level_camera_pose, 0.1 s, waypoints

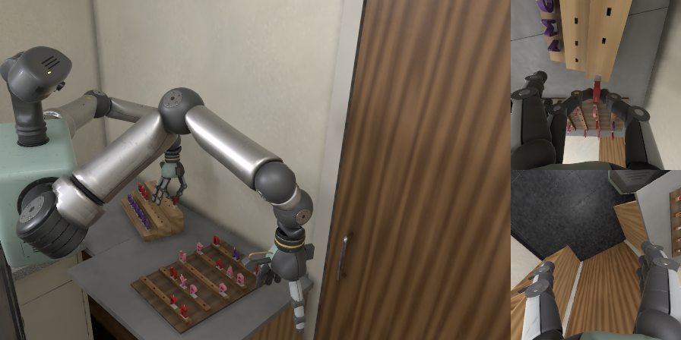R 97 709 782, 0 100 0, -40 0 92, 126, tips 0 -75 145, 23 74 147, 0 74 147, -23 74 147. L -273 982 1655, 6 98 -21, 83 7 55, 5, tips 0 13 145, 23 -78 145, 0 -10 146, -23 -78 145. Base. Camera 2006, 2 45 89, 100 -5 0
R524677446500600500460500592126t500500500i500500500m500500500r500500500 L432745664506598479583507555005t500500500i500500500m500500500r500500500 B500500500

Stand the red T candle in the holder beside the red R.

R524677445 L426745669505598479584507554000t500491496m500514494 B500500499
